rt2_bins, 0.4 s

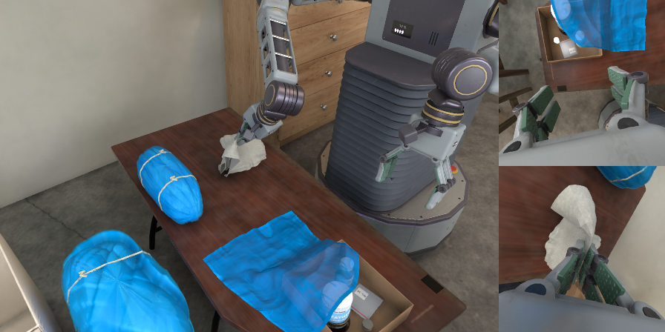R 635 -144 133, 2 -62 -79, 5 -79 62, 3. L 583 315 236, 21 1 -98, 9 -100 0, 92. Camera 1156 531 724, -48 -61 -63, -78 62 0

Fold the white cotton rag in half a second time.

0 108 169 101 102 126 114 255 128 128 128 128 128 128 45
